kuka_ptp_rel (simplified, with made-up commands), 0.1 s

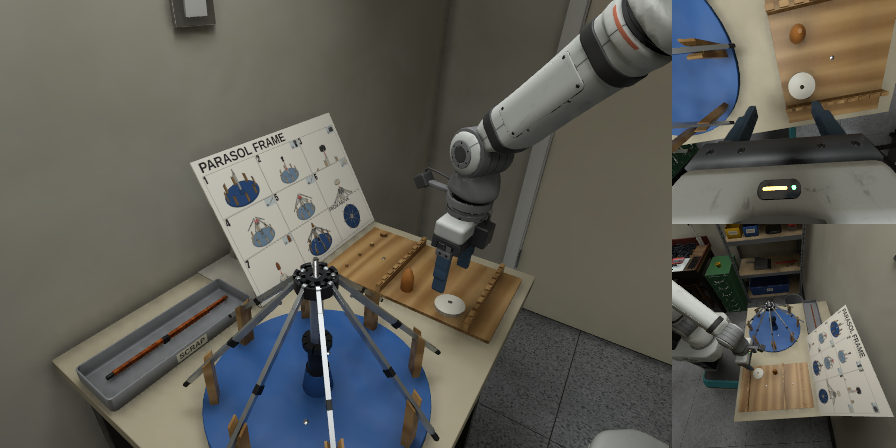R joints 24 11 125 1 41 -24, 438 -164 107, 5 -1 -100, 0 -100 1, 78. Torso joints 347. Base. Camera 208 404 537, 57 -65 -50, -75 -66 1

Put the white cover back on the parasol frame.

PTP_REL {A1 1.10, A2 2.80, A3 -1.03, A4 -0.09, A5 -0.88, A6 -2.56}
